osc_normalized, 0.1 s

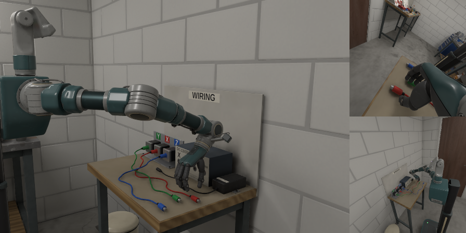R 442 -500 54, -8 -13 -99, -99 9 7, 44, tips 15 17 125, 21 76 125, 4 77 125, -12 77 121, -28 79 109. Base. Camera -240 -1167 459, 66 74 -16, 75 -66 1

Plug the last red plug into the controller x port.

[-0.003, -0.012, -0.002, 0.000, 0.000, 0.000, 0.07, 0.000, 0.000, 0.000, 0.000, 0.000, 0.000, 0.000, 0.000, 0.000, 0.000, 0.000, 0.000, 0.000, 0.000, 0.000, 0.000, 0.000, 0.000]
